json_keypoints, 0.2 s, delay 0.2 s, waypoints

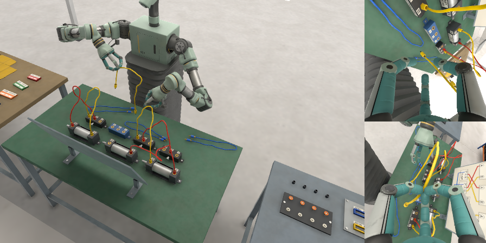R 412 3 418, 6 70 -71, 100 -9 0, 1, tips 0 -14 133, 6 3 134, -5 2 133. L 396 177 230, 21 -58 -79, 95 -7 31, 41, tips 0 29 147, 25 -14 147, -24 -14 147. Base. Camera 1335 811 1234, -64 -28 -71, -45 89 6
{"right": {"points": [404.9, -81.5, 503.5, 401.3, 3.9, 418.5, 422.5, 2.0, 418.4], "thumb": [0.0, -13.7, 133.4], "index": [6.1, 2.8, 133.6], "middle": [-5.1, 2.4, 133.2]}, "left": {"points": [370.7, 247.0, 324.5, 424.8, 175.1, 239.4, 366.8, 179.6, 220.7], "thumb": [0.0, 28.6, 146.6], "index": [24.9, -14.3, 146.9], "middle": [-24.4, -14.3, 147.0]}, "base": [0.0, 0.0, 0.000]}

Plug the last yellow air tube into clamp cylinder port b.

{"right": {"points": [405.1, -81.4, 503.5, 402.2, 3.9, 418.6, 422.1, 2.2, 418.5], "thumb": [0.0, -9.0, 130.3], "index": [-0.8, -0.1, 128.7], "middle": [1.0, -0.4, 128.5]}, "left": {"points": [371.3, 247.6, 324.9, 425.0, 175.7, 239.6, 367.1, 180.3, 221.1], "thumb": [0.0, 28.8, 146.9], "index": [25.5, -14.5, 147.0], "middle": [-24.7, -13.7, 147.2]}, "base": [0.1, -0.3, 0.000]}
